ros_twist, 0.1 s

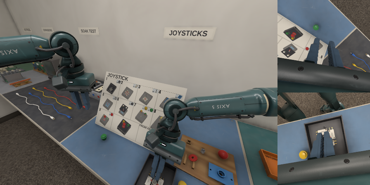R 281 -53 87, -42 24 -87, 50 87 0, 4. L 440 203 227, 0 1 -100, 9 100 1, 21. Base. Camera 117 0 474, 86 0 -51, 0 -100 0

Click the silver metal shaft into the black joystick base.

right_twist: {linear: {x: -0.001, y: -0.002, z: -0.012}, angular: {x: 0.00, y: 0.00, z: 0.00}}
right_gripper: {position: 0.000}
left_twist: {linear: {x: 0.000, y: 0.000, z: 0.000}, angular: {x: 0.00, y: 0.00, z: 0.00}}
left_gripper: {position: 0.021}
cmd_vel: {linear: {x: 0.000, y: 0.000}, angular: {z: 0.00}}
